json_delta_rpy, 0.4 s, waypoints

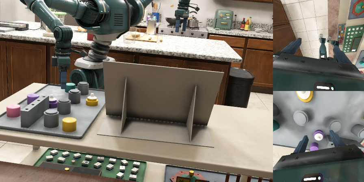R 188 -585 111, 0 0 -100, 72 -69 0, 73. L 372 282 310, 0 0 -100, 0 -100 0, 110. Base. Camera 1040 -1583 494, -43 85 -29, 88 47 8

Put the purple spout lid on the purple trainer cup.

{"right": {"position": {"x": -36.0, "y": -24.5, "z": -17.8}, "rotation": {"roll": -0.1, "pitch": -0.1, "yaw": 3.0}}, "left": {"position": {"x": 0.0, "y": -0.1, "z": 0.1}}, "base": {"forward": 0.1, "left": -0.1, "turn_left": 0.0}}
